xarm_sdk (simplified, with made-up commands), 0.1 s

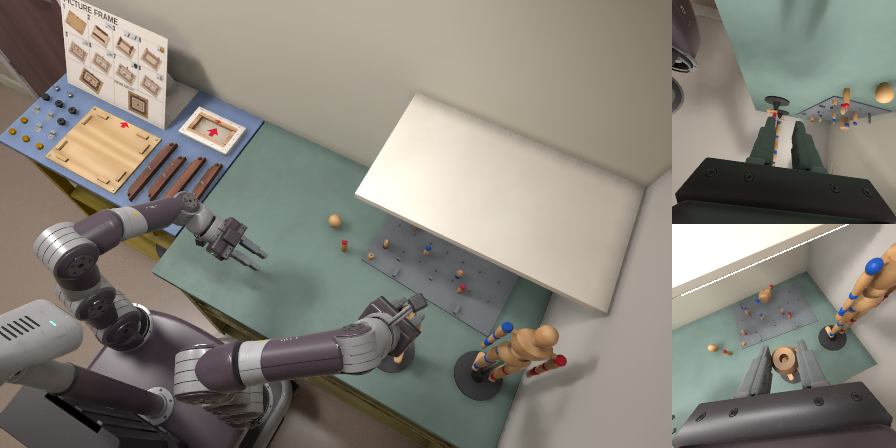R 347 -442 380, 64 -20 -74, -28 -96 2, 36. L 350 -56 169, 5 -82 -58, 100 7 0, 25. Base. Camera 56 -439 1284, 39 21 -90, 49 -87 0
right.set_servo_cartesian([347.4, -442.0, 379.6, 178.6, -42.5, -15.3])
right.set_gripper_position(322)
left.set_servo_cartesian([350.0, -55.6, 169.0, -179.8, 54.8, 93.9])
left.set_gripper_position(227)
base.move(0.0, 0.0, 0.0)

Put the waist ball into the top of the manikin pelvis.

right.set_servo_cartesian([359.6, -446.3, 377.6, 178.7, -42.7, -15.4])
right.set_gripper_position(233)
left.set_servo_cartesian([350.3, -55.9, 168.8, -179.8, 54.8, 93.9])
base.move(0.0, -0.2, 0.0)
